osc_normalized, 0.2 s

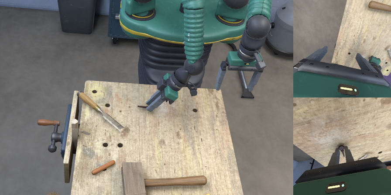R 426 -158 22, -2 -50 -86, 100 -5 0, 21. L 508 113 226, 0 0 -100, 0 -100 0, 110. Camera 1463 -377 1158, -68 13 -72, 7 99 12

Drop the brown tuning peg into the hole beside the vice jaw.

[-0.023, -0.054, 0.067, 0.077, -0.038, -0.041, 0.85, 0.000, 0.000, 0.000, 0.000, 0.000, 0.000, -1.00]
